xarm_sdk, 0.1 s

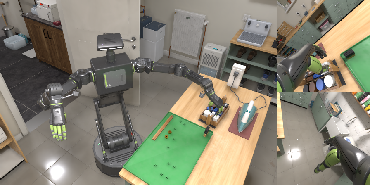R 521 -396 350, 0 0 -100, 99 -16 0, 96, tips 15 -12 123, 21 106 124, 4 106 125, -13 107 122, -28 104 102. L 540 590 155, 0 2 -100, -84 -54 -1, 30, tips 14 -24 124, 24 -69 126, 6 -70 125, -10 -40 66, -22 -40 59. Base. Camera 1384 -305 1256, -72 28 -64, 36 93 0
right.set_servo_cartesian([521.1, -396.2, 349.8, 179.9, 0.2, 80.5])
right.set_gripper_position(850)
right.move_thumb(15.0, -12.0, 123.1)
right.move_index(21.1, 105.6, 124.2)
right.move_middle(4.0, 106.3, 125.3)
right.move_ring(-12.5, 106.7, 121.6)
right.move_little(-28.1, 104.4, 102.2)
left.set_servo_cartesian([540.0, 589.9, 154.9, -179.6, 0.8, -57.4])
left.set_gripper_position(269)
left.move_thumb(14.4, -24.1, 124.2)
left.move_index(24.1, -69.3, 125.5)
left.move_middle(6.3, -69.7, 125.2)
left.move_ring(-10.0, -40.2, 65.8)
left.move_little(-21.7, -39.5, 59.2)
base.move(0.0, 0.0, 0.0)

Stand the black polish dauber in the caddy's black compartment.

right.set_servo_cartesian([520.7, -396.3, 350.1, 179.9, 0.1, 80.5])
right.move_thumb(14.9, -12.0, 123.1)
left.set_servo_cartesian([571.1, 551.1, 150.4, -180.1, 0.5, -56.9])
left.move_thumb(14.6, -24.0, 124.2)
left.move_index(24.0, -69.4, 125.5)
left.move_ring(-10.1, -40.4, 65.4)
left.move_little(-21.4, -39.4, 58.4)
base.move(-0.1, -0.1, 0.0)
